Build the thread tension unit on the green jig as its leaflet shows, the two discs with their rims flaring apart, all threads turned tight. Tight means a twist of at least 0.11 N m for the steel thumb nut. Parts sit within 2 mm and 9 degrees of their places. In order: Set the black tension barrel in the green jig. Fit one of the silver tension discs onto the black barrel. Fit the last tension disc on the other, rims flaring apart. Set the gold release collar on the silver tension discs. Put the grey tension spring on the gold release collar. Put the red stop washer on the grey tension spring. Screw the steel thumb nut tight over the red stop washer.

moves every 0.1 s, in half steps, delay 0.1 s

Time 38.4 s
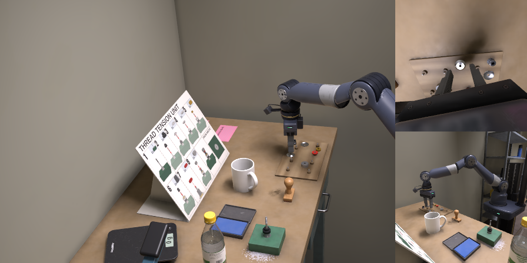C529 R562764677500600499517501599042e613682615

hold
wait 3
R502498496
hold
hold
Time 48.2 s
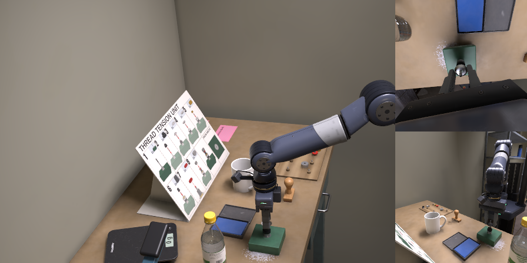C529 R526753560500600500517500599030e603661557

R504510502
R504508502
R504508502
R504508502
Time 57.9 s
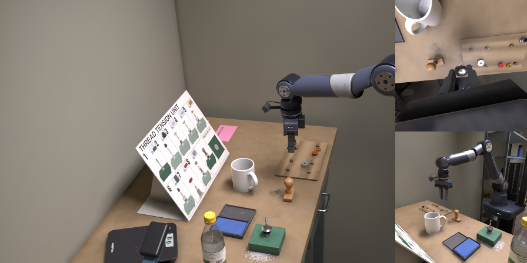C529 R556741638500600501517499599029e620658589

R464498400
R465498401
R465498401
R465498401
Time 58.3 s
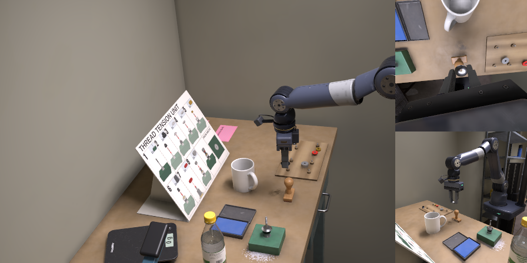C529 R548741616500600501517499599029e618655579

R464500400498500499500
R465500401
R465498401
R465498401
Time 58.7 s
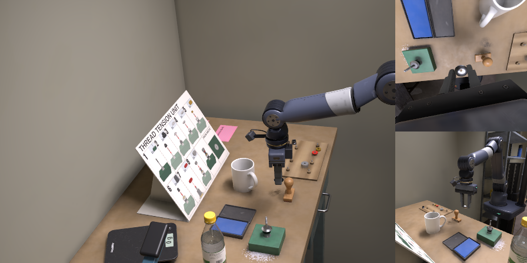C529 R539741594500600500517500599029e615655571

R464500400
R464500400
R467500407
R473506421
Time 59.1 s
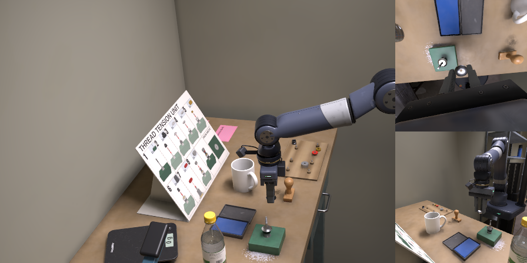C529 R530741572500600500517500599029e610656563

R479510440
R488512462
R496512482
R500506496
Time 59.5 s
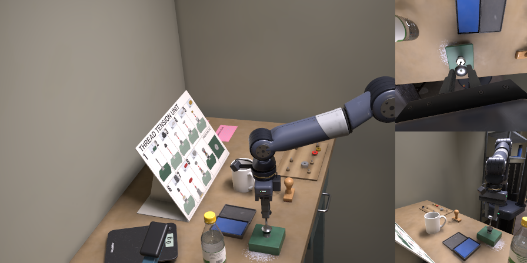C529 R526744560500600500517500599029e606659558

R503502499
hold
hold
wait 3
R504500505
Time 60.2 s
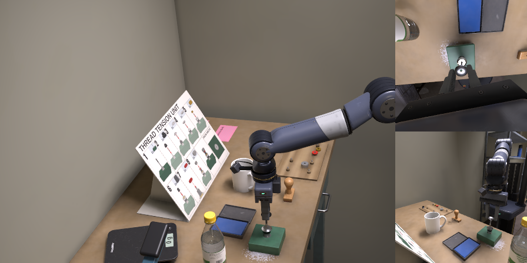C529 R526745560500600500517500599029e606660557

hold
R503498504
hold
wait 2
R502502501
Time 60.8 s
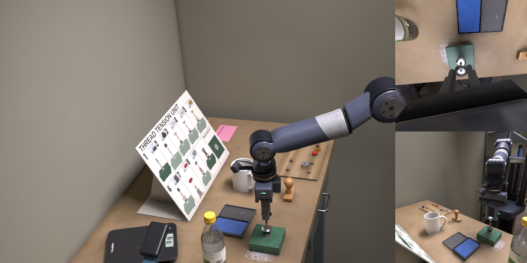C529 R526745560500600500517500599029e606659557

R502504501
R502506501
R502506501
R502508501
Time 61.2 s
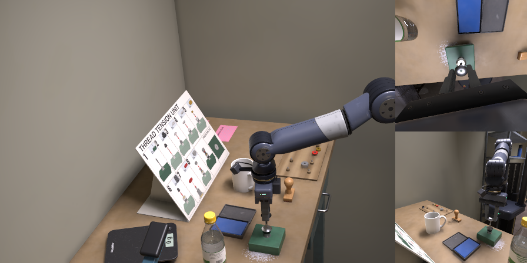C529 R526746560500600500517500599029e605660557

R502508501
R504508502
R504508502
R502508501
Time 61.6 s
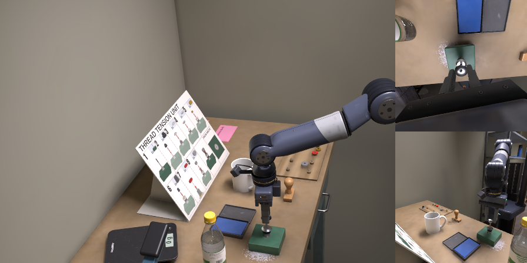C529 R526748560500600500517500599029e605660558

R502508501
R502508501
R504508502
R504508502
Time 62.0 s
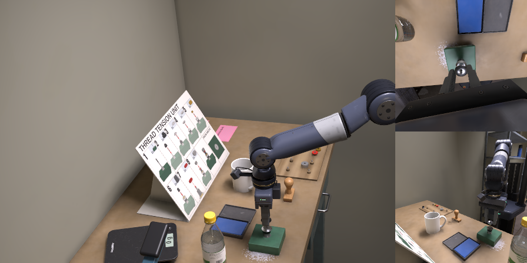C529 R526750560500600500517500599029e604661558

R504508502
R504508502
R504510502
R502510501
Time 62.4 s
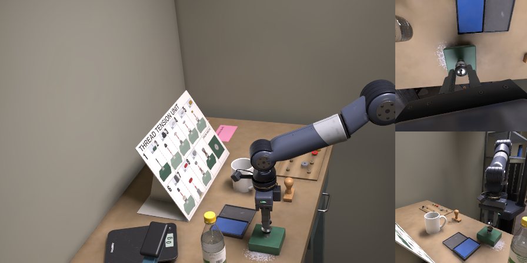C529 R526753560500600500517500599029e603661558

R502508501
R504506502
R504506502
R504506502
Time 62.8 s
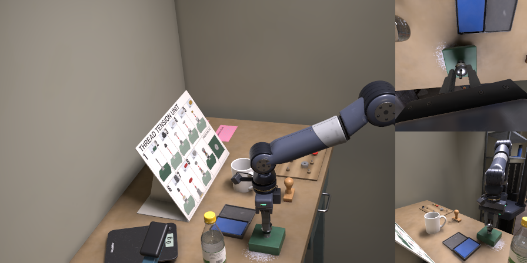C529 R526755560500600500517500599029e603662558

R504506502
hold
R504502502
hold
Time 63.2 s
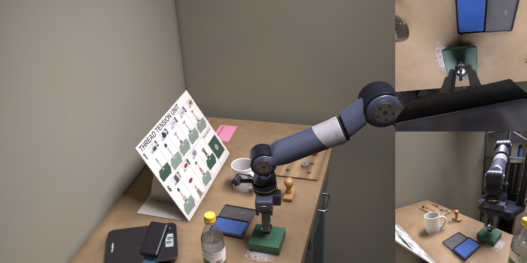C529 R526756560500600500517500599029e602662558

hold
R504500502500500500510
hold
hold
hold
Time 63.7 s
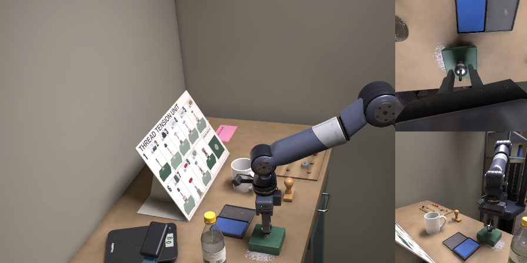C529 R526756560500600500517500599039e602662558

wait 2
R502478501
R502456501500498500491
R506434510500494500500
R513430523500490500500
